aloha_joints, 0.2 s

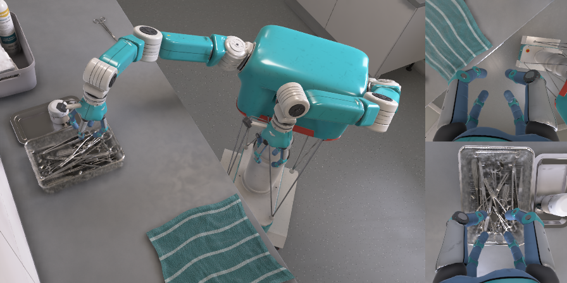R joints 89 82 -61 62 -98 98 -3, 537 -596 1030, 21 -20 -96, -98 -5 -20, 45, tips 0 -29 123, 29 0 123, 0 29 123, -29 0 123. L joints 127 16 -76 51 -68 99 -64, 475 -68 1091, 12 -3 -99, -62 -78 -5, 46, tips 0 30 123, 30 0 123, 0 -30 123, -30 0 123. Torso joints 320. Camera 1190 -159 2030, -60 -6 -80, -27 95 13
[2.224, 0.278, -1.324, 0.892, -1.182, 1.732, -1.113, 0.36, 0.000, 0.030, 0.123, 0.030, 0.000, 0.123, 0.000, -0.030, 0.123, -0.030, 0.000, 0.123, 1.559, 1.435, -1.067, 1.087, -1.706, 1.718, -0.053, 0.36, 0.000, -0.029, 0.123, 0.029, 0.000, 0.123, 0.000, 0.029, 0.123, -0.029, 0.000, 0.123, 0.320]

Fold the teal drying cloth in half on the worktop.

[2.189, 0.272, -1.324, 0.905, -1.220, 1.684, -1.242, 0.37, 0.000, 0.029, 0.123, 0.030, 0.000, 0.123, 0.000, -0.030, 0.123, -0.030, 0.000, 0.123, 1.585, 1.350, -1.073, 1.132, -1.753, 1.709, 0.069, 0.36, 0.000, -0.029, 0.123, 0.030, 0.000, 0.123, 0.000, 0.030, 0.123, -0.029, 0.000, 0.123, 0.320]
